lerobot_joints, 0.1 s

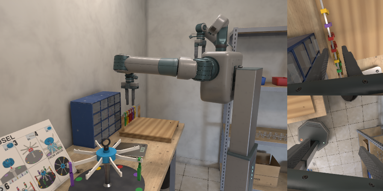R joints 135 67 -85 126 -46 114 -111, 338 -354 548, 0 0 -100, 0 -100 0, 128. L joints 95 31 -102 91 95 -80 -15, 656 161 223, -1 0 -100, -96 -28 1, 36. Torso joints 894. Base. Camera -336 1221 571, 62 -76 -19, -78 -63 0
{"right_j1.pos": 134.7, "right_j2.pos": 67.5, "right_j3.pos": -85.1, "right_j4.pos": 126.1, "right_j5.pos": -45.8, "right_j6.pos": 114.4, "right_j7.pos": -110.5, "right_grip.pos": 100, "left_j1.pos": 95.3, "left_j2.pos": 30.6, "left_j3.pos": -102.4, "left_j4.pos": 90.6, "left_j5.pos": 94.7, "left_j6.pos": -80.5, "left_j7.pos": -15.0, "left_grip.pos": 28, "t1.pos": 893.9, "forward.pos": 0.0, "left.pos": 0.0, "turn_left.pos": 0.0}

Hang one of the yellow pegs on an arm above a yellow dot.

{"right_j1.pos": 134.8, "right_j2.pos": 67.5, "right_j3.pos": -85.1, "right_j4.pos": 126.0, "right_j5.pos": -45.7, "right_j6.pos": 114.4, "right_j7.pos": -110.5, "right_grip.pos": 100, "left_j1.pos": 94.4, "left_j2.pos": 22.1, "left_j3.pos": -101.1, "left_j4.pos": 82.0, "left_j5.pos": 95.1, "left_j6.pos": -80.9, "left_j7.pos": -11.9, "left_grip.pos": 28, "t1.pos": 893.5, "forward.pos": -0.1, "left.pos": 0.1, "turn_left.pos": 0.0}
